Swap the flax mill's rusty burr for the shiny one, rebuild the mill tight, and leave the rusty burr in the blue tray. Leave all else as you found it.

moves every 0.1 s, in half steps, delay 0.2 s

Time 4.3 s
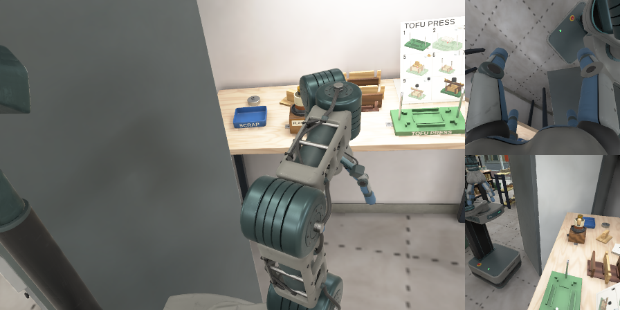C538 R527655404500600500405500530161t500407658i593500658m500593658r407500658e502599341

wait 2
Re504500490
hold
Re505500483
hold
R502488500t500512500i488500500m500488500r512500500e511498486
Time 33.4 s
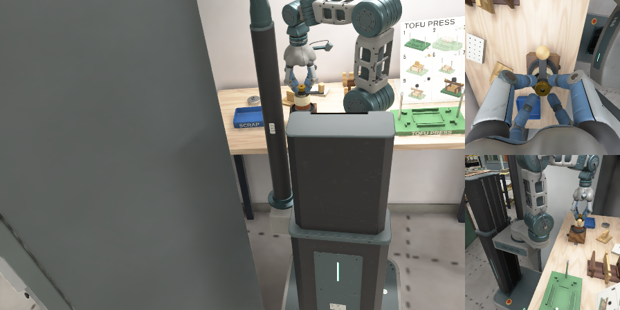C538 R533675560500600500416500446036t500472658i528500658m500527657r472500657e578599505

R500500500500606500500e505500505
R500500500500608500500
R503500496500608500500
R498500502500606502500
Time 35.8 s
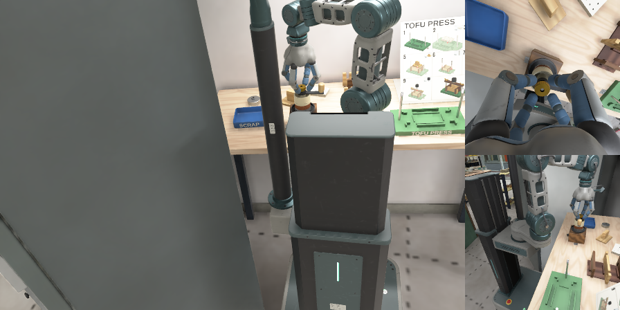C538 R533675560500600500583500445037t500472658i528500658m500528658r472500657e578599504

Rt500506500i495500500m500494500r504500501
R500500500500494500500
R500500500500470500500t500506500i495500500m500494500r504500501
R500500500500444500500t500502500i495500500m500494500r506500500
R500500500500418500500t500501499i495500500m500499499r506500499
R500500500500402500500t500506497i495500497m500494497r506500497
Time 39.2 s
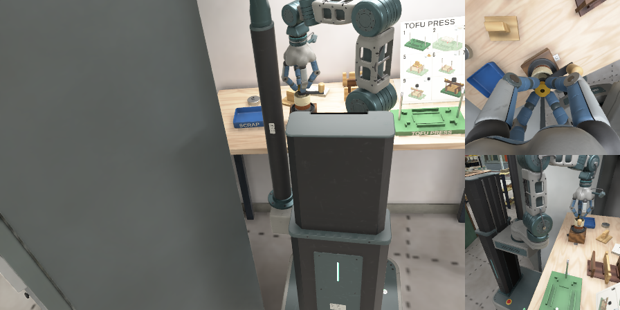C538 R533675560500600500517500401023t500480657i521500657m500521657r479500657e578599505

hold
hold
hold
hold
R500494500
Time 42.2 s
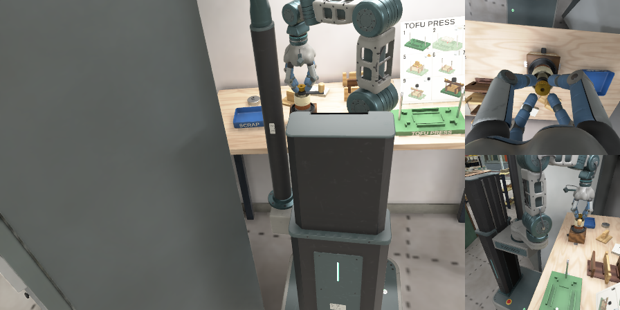C538 R533674560500600500443500582037t500472657i528500658m500528657r472500657e578599505

R500500500500604500500
R500500500500604500500
R502500500500606500500
R500500500500606500500
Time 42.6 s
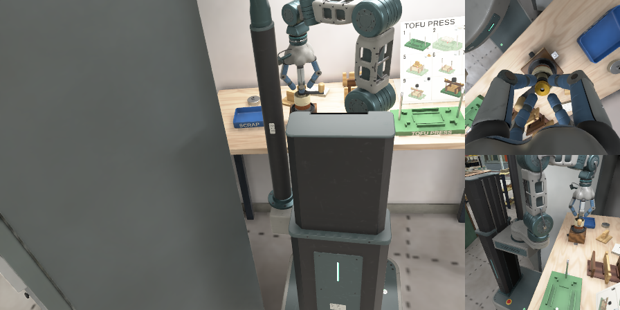C538 R532674560500600500517500598037t500472657i528500658m500528657r472500657e578599505

R500500500500606500500
R500500500500606500500
R500500498500604500500
R500500500500604500500
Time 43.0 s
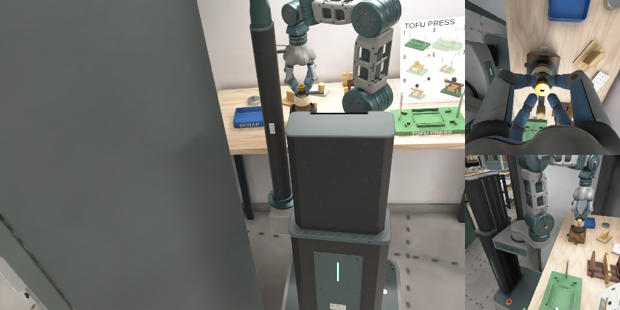C538 R533674560500600500582500557037t500472657i528500658m500528657r472500657e578599505

R500498500500602500500
R500498500500590500500e504498501
R500500500500572500500
R502500500502542500500
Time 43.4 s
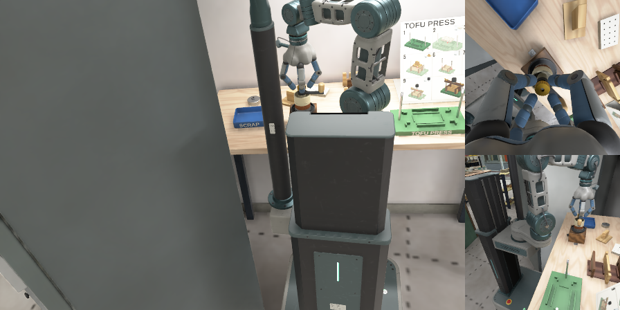C538 R533674560500600500599500485037t500472657i528500658m500528657r472500657e577599504

hold
R498500500500502500500
hold
R500500500
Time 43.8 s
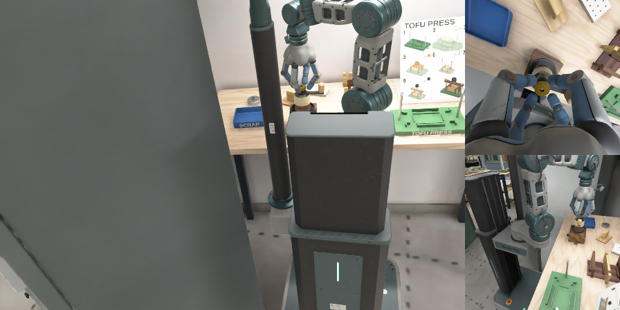C538 R533674560500600500588500452037t500472657i528500658m500528657r472500657e578599504

hold
hold
R500502500
R500504498
R502502498
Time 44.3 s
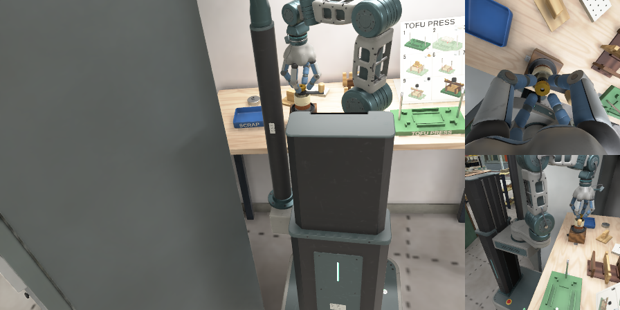C538 R533674560500600500588500452037t500472657i528500658m500528657r472500657e578599504

hold
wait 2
R498500502t500504500i495500500m500496500r504500500
hold
Rt500504500i495500500m500496500r504500500
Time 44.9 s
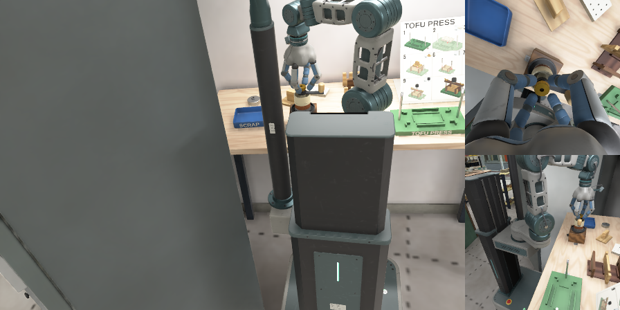C538 R533674560500600500588500452037t500472657i528500658m500528657r472500657e578599504

Rt500504500i495500500m500496500r504500500
Rt500504500i499500499m500496500r504500500
R500500500500496500500t500501500i498500499m500499500r501500500
R500500500500472500500t500506497i487500494m500489495r511500495
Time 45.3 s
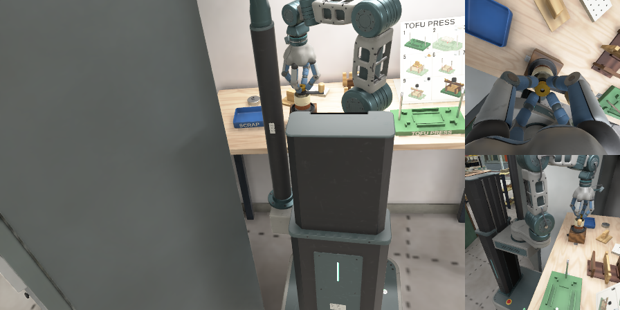C538 R533674560500600500588500452028t500477657i523500658m500524657r476500657e578599504

R500500500500444500500t500512493i478500489m500480489r520500489
R500500500500418500500t500514493i476500488m500478488r522500488
R500498500500402500500t500515492i475500486m500476487r524500487
R500498500500396500500t500516492i472500484m500474485r526500485
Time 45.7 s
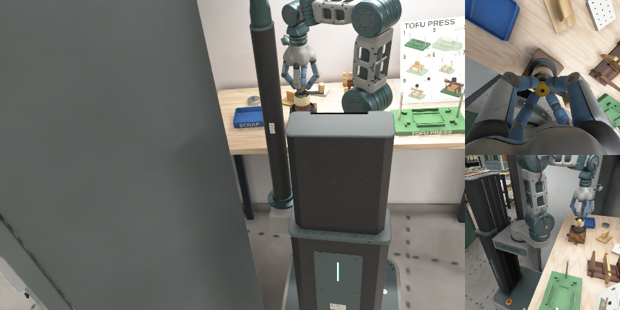C538 R533674560500600500596500471025t500478657i521500657m500522657r478500657e578599504

R500498500500396500500t500517491i471500483m500473484r528500484
R500498500500394500500
R500498500500394500500
R500498500500394500500
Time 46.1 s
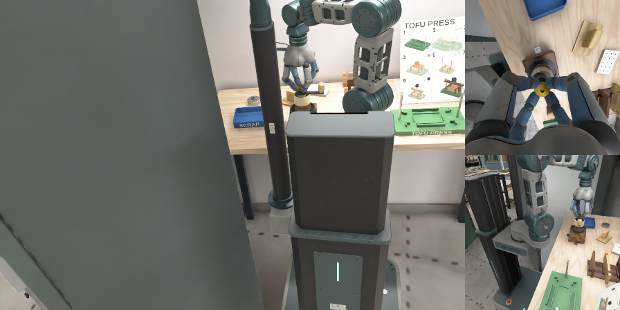C538 R532675560500600500590500543023t500479656i521500657m500521657r478500657e578599505

R500496500500396500500
R500496500500396500500
R500498500500394500500
R500496500500394500500
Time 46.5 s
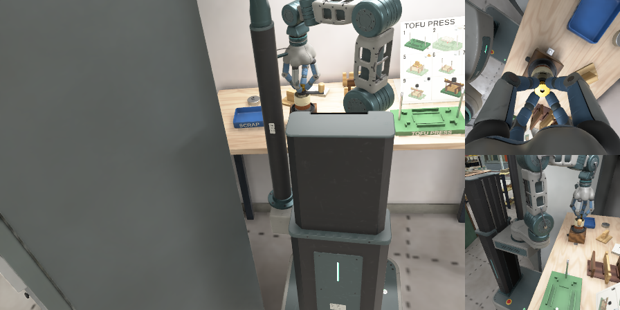C538 R532674560500600500534500594023t500479656i521500657m500521657r478500657e578599505

R500496500500394500500
R500496502500394500500
R500496502500394500500
R500496502500394500500
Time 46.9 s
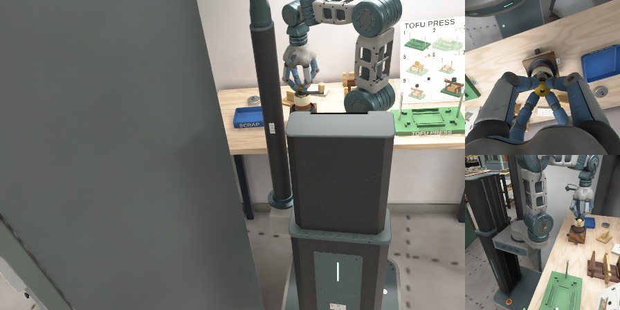C538 R532674560500600500458500591023t500479656i521500657m500521657r478500657e578599505

R500496502500396500500
R500496502502396500500
R500496502502394500500
R500496502500394500500
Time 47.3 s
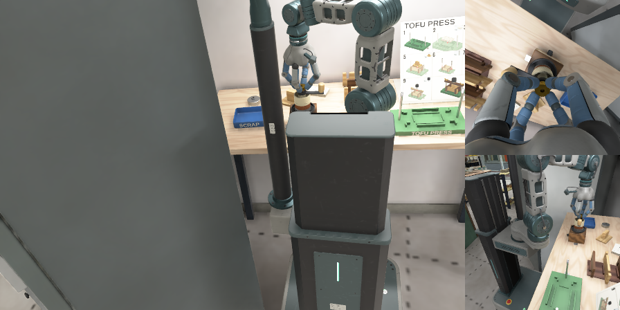C538 R533674560500600499406500535023t500479656i521500657m500521657r479500657e578599505

R500496502500394498500
R500496502502394500500
R500496500502396500500
R500496502500396500500
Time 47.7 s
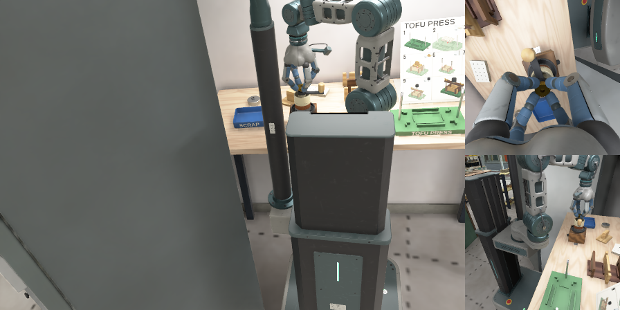C538 R533674560500600499409500459023t500479656i521500657m500521657r479500657e578599505

R500496502500394500500
R500496500502394500500
R500496500502396500500
R500496500500410500500
